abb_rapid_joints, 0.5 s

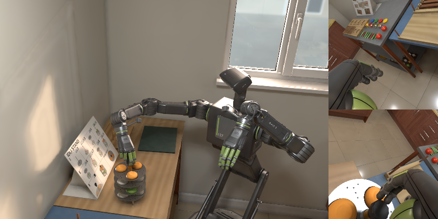R joints 97 46 -85 59 118 -78 -51, 589 -287 226, -1 0 -100, 43 90 0, 35, tips 15 22 124, 24 72 126, 6 73 125, -10 40 66, -21 39 59. L joints 114 41 -68 91 80 -103 47, 503 202 422, 0 0 -100, -100 0 0, 96, tips 15 12 123, 21 -106 124, 4 -106 125, -13 -107 122, -28 -104 102. Torso joints 395. Base. Camera 1535 669 1194, -70 -55 -45, -63 78 3
T_ROB_R: MoveAbsJ [97.4,46.2,-84.9,59.3,118.0,-78.0,-51.3], vmax, fine, tool0;
T_ROB_R: g_MoveTo 35.5;
T_ROB_R: Set_thumb [15.2,21.7,124.2];
T_ROB_R: Set_index [23.8,71.8,125.7];
T_ROB_R: Set_middle [6.2,72.6,125.5];
T_ROB_R: Set_ring [-9.6,40.3,66.0];
T_ROB_R: Set_little [-21.1,39.0,59.3];
T_ROB_L: MoveAbsJ [114.2,41.1,-68.3,91.2,80.4,-103.2,47.2], vmax, fine, tool0;
T_ROB_L: g_MoveTo 96.0;
T_ROB_L: Set_thumb [15.1,12.0,123.1];
T_ROB_L: Set_index [21.1,-105.7,124.2];
T_ROB_L: Set_middle [4.0,-106.2,125.3];
T_ROB_L: Set_ring [-12.5,-106.9,121.5];
T_ROB_L: Set_little [-28.1,-104.4,102.2];
Set_torso [394.7];
Set_base [0.0,0.0,0.0];

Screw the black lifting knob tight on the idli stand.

T_ROB_R: MoveAbsJ [96.8,43.4,-83.5,53.8,119.7,-83.4,-60.0], vmax, fine, tool0;
T_ROB_R: g_MoveTo 13.7;
T_ROB_R: Set_thumb [15.2,29.5,123.3];
T_ROB_R: Set_index [23.5,64.9,125.4];
T_ROB_R: Set_middle [6.2,66.2,124.5];
T_ROB_R: Set_ring [-10.3,40.2,65.1];
T_ROB_R: Set_little [-20.9,38.9,59.4];
T_ROB_L: MoveAbsJ [114.2,41.2,-68.3,91.3,80.5,-103.3,47.2], vmax, fine, tool0;
Set_base [0.1,0.0,0.0];
